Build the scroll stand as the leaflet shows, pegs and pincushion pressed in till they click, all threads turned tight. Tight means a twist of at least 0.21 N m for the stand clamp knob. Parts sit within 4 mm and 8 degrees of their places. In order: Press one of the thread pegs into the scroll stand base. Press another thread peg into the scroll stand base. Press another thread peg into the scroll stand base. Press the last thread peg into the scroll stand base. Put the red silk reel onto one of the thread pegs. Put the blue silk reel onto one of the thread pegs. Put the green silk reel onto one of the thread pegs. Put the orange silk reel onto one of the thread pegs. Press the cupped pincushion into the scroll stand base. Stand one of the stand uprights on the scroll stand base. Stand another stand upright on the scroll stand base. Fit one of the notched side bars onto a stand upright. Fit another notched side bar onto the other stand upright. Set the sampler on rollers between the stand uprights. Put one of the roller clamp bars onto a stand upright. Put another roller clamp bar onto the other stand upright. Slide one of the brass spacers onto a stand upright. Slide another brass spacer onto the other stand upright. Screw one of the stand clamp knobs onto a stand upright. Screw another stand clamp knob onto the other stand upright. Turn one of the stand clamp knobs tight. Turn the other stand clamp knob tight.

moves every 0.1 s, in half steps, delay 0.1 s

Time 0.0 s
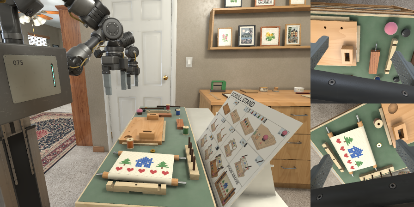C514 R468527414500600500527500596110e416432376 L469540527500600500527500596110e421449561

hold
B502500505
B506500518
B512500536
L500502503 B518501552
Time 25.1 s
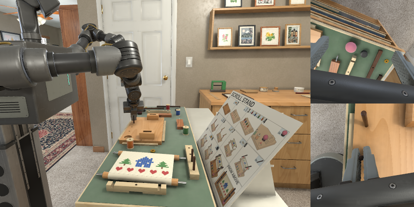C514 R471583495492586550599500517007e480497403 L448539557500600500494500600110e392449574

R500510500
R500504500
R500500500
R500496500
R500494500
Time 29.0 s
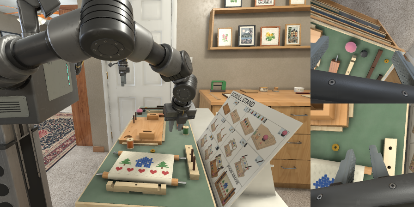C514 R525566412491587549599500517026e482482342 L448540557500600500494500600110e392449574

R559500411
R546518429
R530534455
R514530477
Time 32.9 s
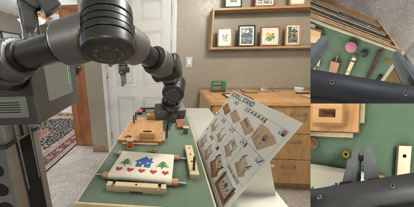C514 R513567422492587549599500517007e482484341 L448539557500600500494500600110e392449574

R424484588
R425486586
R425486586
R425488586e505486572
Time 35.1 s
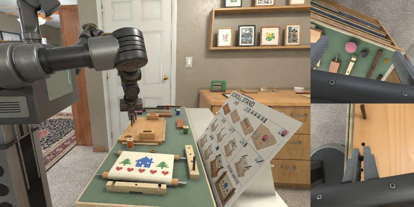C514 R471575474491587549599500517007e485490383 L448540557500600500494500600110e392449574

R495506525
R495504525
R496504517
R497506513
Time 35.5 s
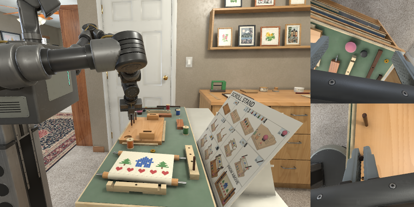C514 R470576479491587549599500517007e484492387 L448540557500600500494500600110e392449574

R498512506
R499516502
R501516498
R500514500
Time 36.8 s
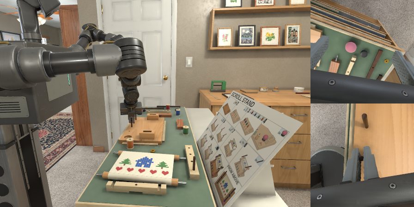C514 R470581480492587549599500517007e484496390 L448540557500600500494500600110e392449574

R500522500
R500518500
hold
hold
R500512500
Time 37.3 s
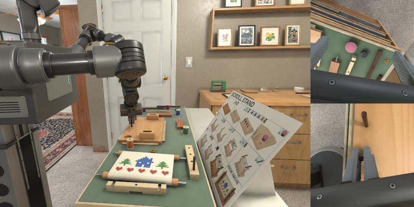C514 R470583480492586550599500517007e484497390 L448539557500600500494500600110e392449574

R500506500
R500500500
R498496499
hold
hold
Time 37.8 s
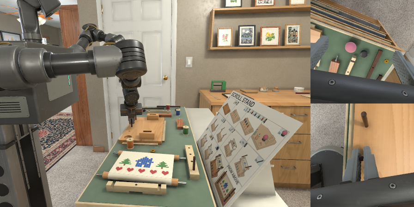C514 R470583480491587549599500517007e484497390 L448540557500600500494500600110e392449574

hold
R498500499500500500511
hold
hold
R500500500
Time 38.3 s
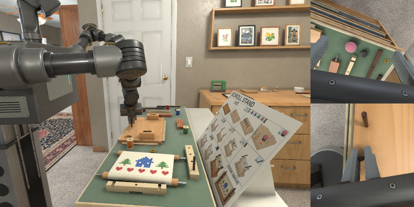C514 R470583480492587549599500517017e484497390 L448540557500600500494500600110e392449574

hold
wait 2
R500488500
R500474500
R501448498e497456495
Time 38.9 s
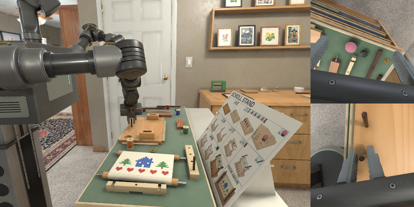C514 R470582480492587549599500517018e484497390 L448540557500600500494500600110e392449574

R502432494e495442491
R517436473497498500500
R535458446496498499508
R551480423494500501500
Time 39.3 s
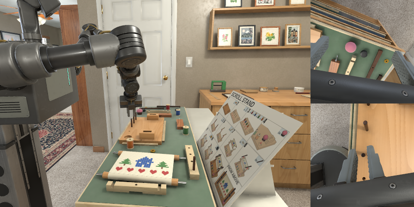C514 R471570478492587548598500517018e484486387 L448540557500600500494500600110e392449574

R559494411494500501500
R564498405493500499500
R564498405493500499500
R561498408493500499500
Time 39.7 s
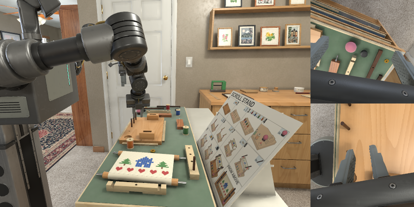C514 R483567461492589545598500517026e485483371 L448540557500600500494500600110e392449574

R563500406493500499500
R563500406493500499500
R564500408491500498500e491482445
R563498406491500498500e489480451
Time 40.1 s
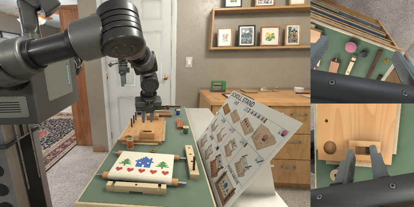C514 R496567441492591540598500517026e484481357 L448540557500600500494500600110e392449574

R563498406491500498500e489484454
R563498406493500499500e489490460
R563500406493500499500e490490465
R564500405493500499500
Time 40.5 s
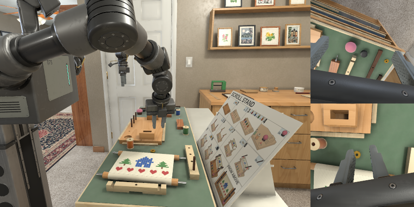C514 R509567422493593535598500518026e482477347 L448540557500600500494500600110e392449574

R563498409493500499500
R563498409491500498500
R561500408493500496500
R563498406493500496500e499508489
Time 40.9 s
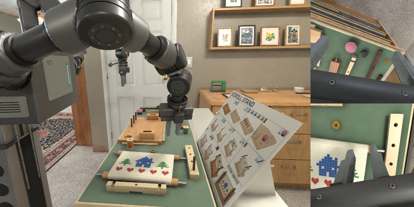C514 R522567402494595531598501518026e480476342 L448540557500600500494500600110e392449574

R560502409493500499500e504518495
R549516426494500501500e508532499
R535530449496502499500
R517526473
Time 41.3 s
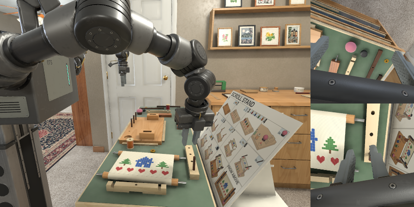C514 R534567384495596527598500518026e481480341 L448539557500600500494500600110e392449574

hold
hold
hold
hold
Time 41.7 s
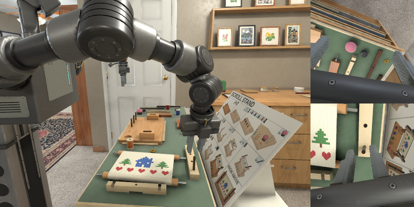C514 R536571381495597526599500517026e482482341 L448540557500600500494500600110e392449574

R501506498
R501514498
R500528500
R500538500
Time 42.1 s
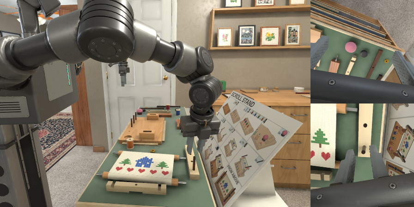C514 R536572381496597526599500517026e482483341 L448540557500600500494500600110e392449574

R500544500497498500500
R500544500
R500532500
R500520500
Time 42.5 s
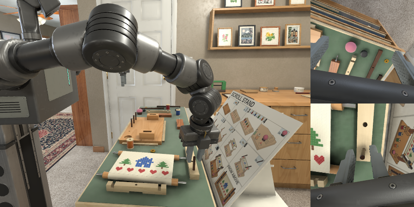C514 R536580381495597525598500518026e483488342 L448540557500600500494500600110e392449574

R500508500
hold
hold
R500500500501500498474
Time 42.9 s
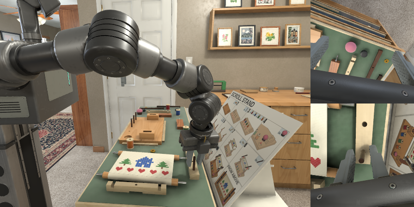C514 R536583381495597524598500518026e483490342 L448540557500600500494500600110e392449574

hold
hold
hold
hold
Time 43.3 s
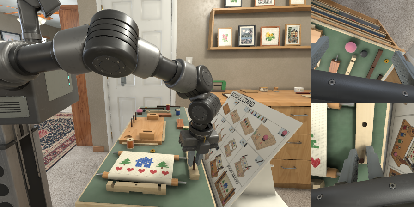C514 R536583381496597525598500518009e483490342 L448540557500600500494500600110e392449574

hold
hold
hold
R500478500
R495456506
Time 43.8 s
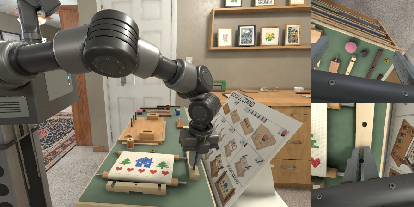C514 R536583381496597525598500518007e483490342 L448540557500600500494500600110e392449574

R476440529
R451444556
R434458576
R428476583
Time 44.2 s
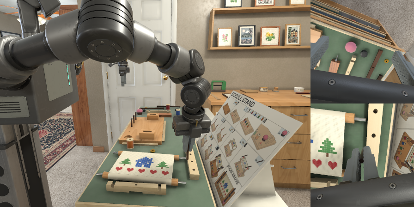C514 R530572388496597525598499518007e481483340 L448540557500600500494500600110e392449574

R427486588500500503500
R427488588
R425488586
R424488588
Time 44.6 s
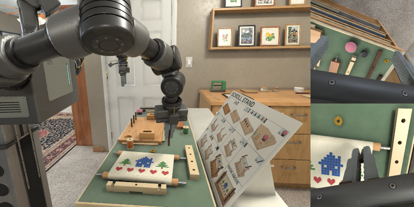C514 R515569406495597525598500518007e481480342 L448540557500600500494500600110e392449574

R424488588
R424488588
R425488586
R427490588
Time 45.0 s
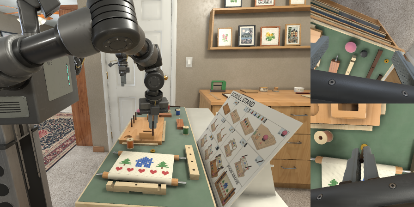C514 R499566425496597525598500518007e483478350 L448540557500600500494500600110e392449574

R427490588
R424492588e500488581
R428504583
R432518579
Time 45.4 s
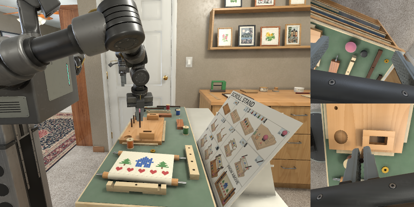C514 R484565443495597525598500518007e484477365 L448540557500600500494500600110e392449574

R440536572
R449546561
R461542543
R474528528
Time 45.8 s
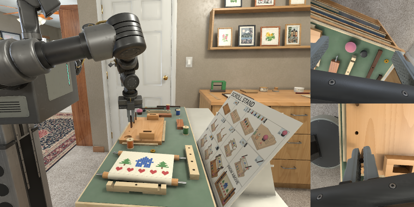C514 R472572457495597525598501518007e484481382 L448540557500600500494500600110e392449574

R490510512
hold
R501500498
hold
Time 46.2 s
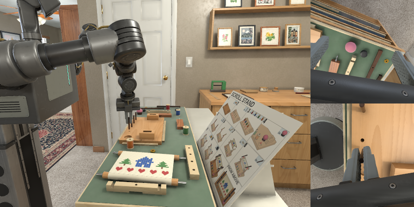C514 R470575460495597525598500518007e483484386 L448540557500600500494500600110e392449574

hold
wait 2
R499502502
R498504506
R497506510
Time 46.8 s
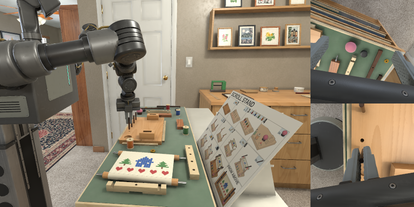C514 R470575460495597525598500518007e483484386 L448540557500600500494500600110e392449574

R497504513
R496504515
R496504515501500498500
R498506512
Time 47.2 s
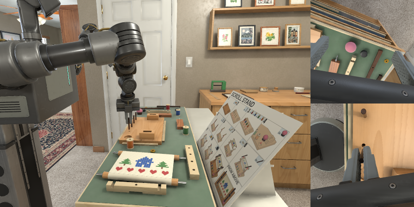C514 R469576463495597525598500518007e483485389 L448540557500600500494500600110e392449574

R499506507
R500510503
R500516500
R498518499
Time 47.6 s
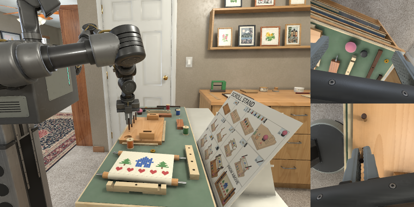C514 R469578464496597525598500518007e483487391 L448540557500600500494500600110e392449574

R498514499
R500508500
hold
hold
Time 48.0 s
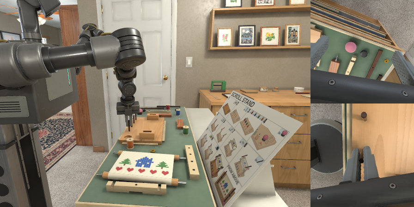C514 R469580464496597526598500518007e483489391 L448540557500600500494500600110e392449574

R500504500
R500506500
R500512500
R500516500
R500520500
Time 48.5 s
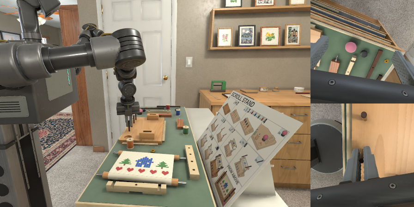C514 R469581464496597526598500518007e483490391 L448540557500600500494500600110e392449574

R498522499
R500522500
R500516500
hold
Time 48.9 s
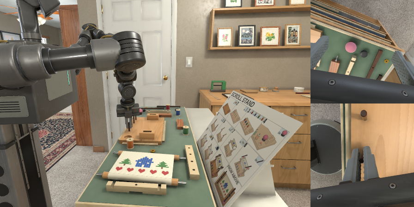C514 R469583464496597526598499517007e483491391 L448540557500600500494500600110e392449574

hold
R500510500
R500506500
R500500500
R500496500
R498494499
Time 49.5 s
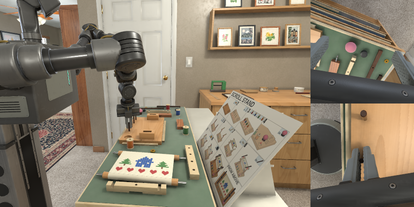C514 R469583464496597526598500518007e483491391 L448540557500600500494500600110e392449574

hold
hold
R500498500
R500500500500500500511
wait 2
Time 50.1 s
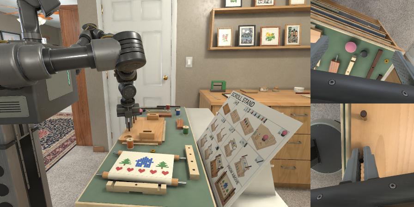C514 R469583464496597525598500518012e483491391 L448539557500600500494500600110e392449574

hold
hold
hold
R498486499
R498470499
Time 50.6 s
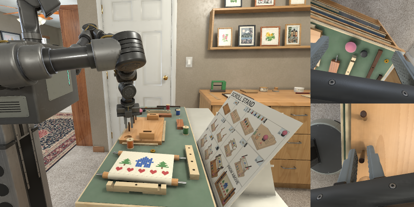C514 R469583464496597525598500518018e483491391 L448540557500600500494500600110e392449574

R501444496
R500426487499502502500
R502430457496508502500
R504448423495512503500e501450433
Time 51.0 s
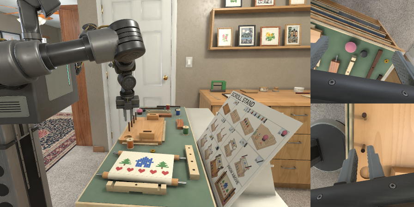C514 R469571462496597525599500516018e483483389 L448540557500600500494500600110e392449574

R507460401495516503500
R507466391492518504500
R509468390492518504500
R507468391492518504500
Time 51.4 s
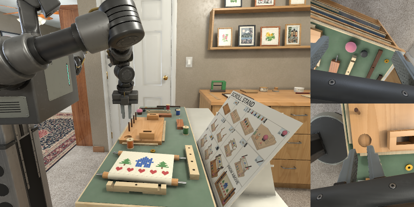C514 R470562442497598521600502505018e483474373 L448540557500600500494500600110e392449574

R507468391492520504500
R507468391492520504500
R507468391492518504500e471468403
R507466391493518502500e464468402
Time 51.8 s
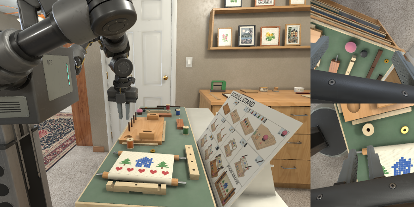C514 R472555420497599517599504491018e480469352 L448540557500600500494500600110e392449574

R507466391493518502500e459474403
R506468390492520504500e454480405
R506468390492520504500e449482408
R509466390492520501500
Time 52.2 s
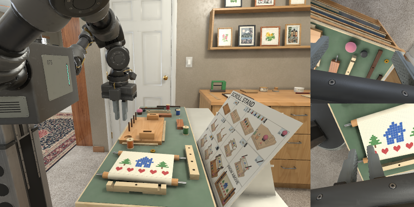C514 R473548397498599512597505477018e471463332 L448540557500600500494500600110e392449574

R509466390492518501500
R507468391492518501500e431476424
R507468391493518502500e426472433
R507468391492520501500e423470439
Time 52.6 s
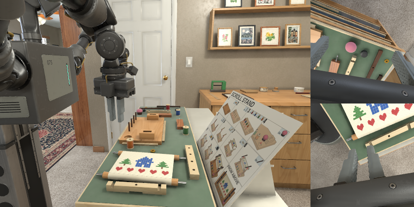C514 R475542375499600508593504464018e459460314 L448540557500600500494500600110e392449574

R507470391492520501500e428480445
R509476390492520501500e429484451
R509484390493518499500e438496456
R507488394493518499500e448506459
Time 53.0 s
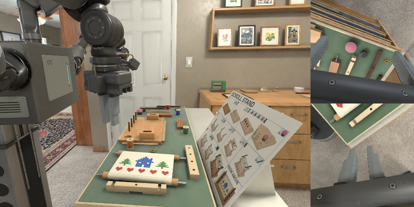C514 R476536352499600503587503451018e443456301 L448540557500600500494500600110e392449574

R507494417493514499500e462504471
R506498443494510501500e473494488
R503498471
hold
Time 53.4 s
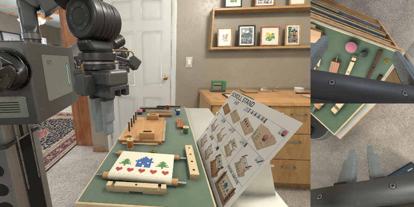C514 R477535337499600500582501443018e434456295 L448540557500600500494500600110e392449574

hold
hold
hold
hold
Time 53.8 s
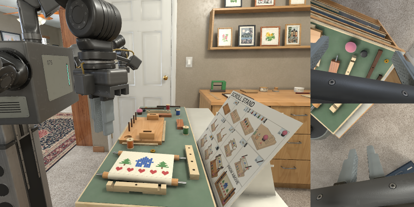C514 R477534336499600500582501443018e433456295 L448540557500600500494500600110e392449574

hold
L499500504498502499500
L499502507495504496500
R500500500 L499502507494504495500
L498502509492504494500
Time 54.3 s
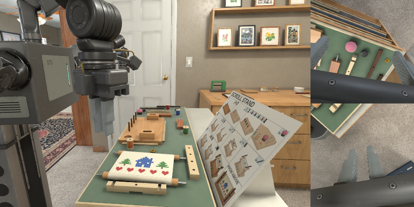C514 R477535336499600500582501443018e433456295 L448540557501600498496502600110e390450575

L499504510491508492500
L502506510489510491500
L502508510488512490500
L504510508486512488500
